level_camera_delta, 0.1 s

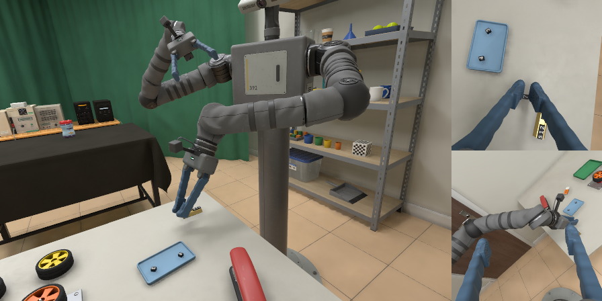R -95 -40 777, 35 51 -79, -90 41 -13, 124. L -137 327 532, -40 86 -30, -60 0 80, 8. Camera 1178, -2 30 95, 100 6 0

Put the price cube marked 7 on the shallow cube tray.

R500500500 L490502440500490500498
